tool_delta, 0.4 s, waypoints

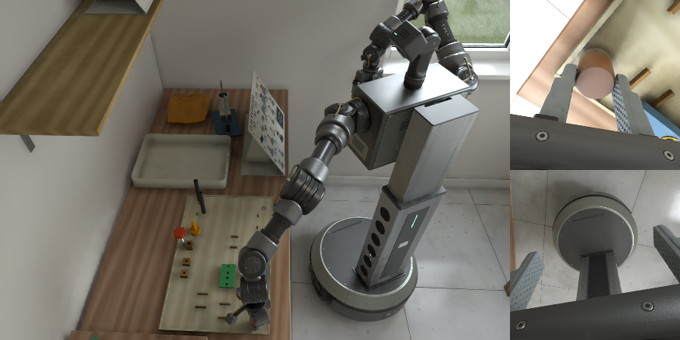R 475 1069 1461, 0 100 0, 92 0 39, 110. L -23 1209 491, 0 100 0, -42 0 91, 37. Base. Camera 2063, -2 73 68, 100 2 0

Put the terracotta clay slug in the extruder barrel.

R500500500 L492537462500500500498 B500500500
